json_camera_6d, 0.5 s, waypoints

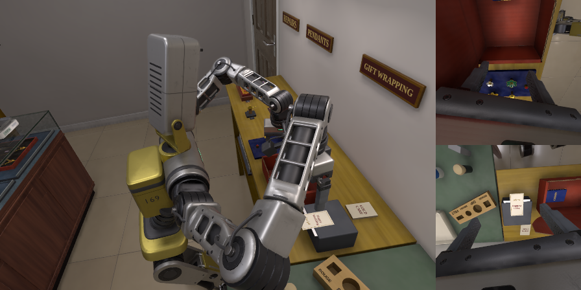R 208 100 601, 14 79 60, -26 -55 79, 110. L 235 3 961, 15 69 71, -98 0 21, 70. Base. Camera 728, -14 -79 -60
{"right": {"position": [0.208, 0.100, 0.601], "rotation": [-0.955, 0.269, -0.127, -0.261, -0.553, 0.791], "gripper": 0.110}, "left": {"position": [0.235, 0.003, 0.961], "rotation": [-0.143, 0.725, -0.674, -0.978, 0.001, 0.209], "gripper": 0.070}, "base": [0.000, 0.000, 0.000]}

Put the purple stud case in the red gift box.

{"right": {"position": [0.208, 0.100, 0.601], "rotation": [-0.954, 0.270, -0.127, -0.262, -0.552, 0.792], "gripper": 0.110}, "left": {"position": [0.244, -0.118, 1.113], "rotation": [-0.494, 0.630, -0.599, -0.855, -0.228, 0.465], "gripper": 0.070}, "base": [0.000, 0.000, 0.000]}
